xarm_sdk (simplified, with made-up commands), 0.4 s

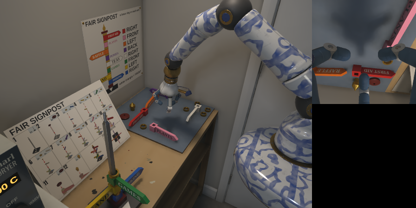R 593 -126 117, 12 -5 -99, 40 92 0, 47, tips 0 -31 133, 28 16 132, -28 16 132. Base. Camera 167 671 715, 44 -72 -54, -85 -52 1
arm.set_servo_cartesian([593.1, -125.7, 116.7, -179.9, 7.5, 156.4])
arm.set_gripper_position(283)
arm.move_thumb(0.0, -31.2, 132.5)
arm.move_index(27.7, 15.9, 132.3)
arm.move_middle(-27.5, 16.2, 132.3)
base.move(0.0, 0.0, 0.0)

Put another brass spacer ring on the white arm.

arm.set_servo_cartesian([576.5, -249.9, 89.8, -180.0, 2.1, 151.9])
arm.set_gripper_position(288)
arm.move_thumb(0.0, -31.6, 133.1)
arm.move_index(27.8, 16.0, 132.3)
arm.move_middle(-27.7, 16.2, 132.2)
base.move(0.0, 0.1, 0.0)
